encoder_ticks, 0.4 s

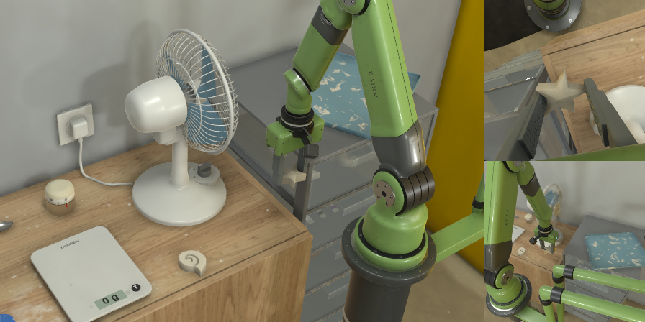R joints 1 25 134 -5 24 -6, 287 -1 150, 0 1 -100, 2 100 1, 51. Camera -658 848 1205, 62 -47 -63, -57 -82 5
2054,2332,3572,1990,2323,1977,51

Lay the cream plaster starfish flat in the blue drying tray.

2226,2316,3422,1924,2520,1765,38
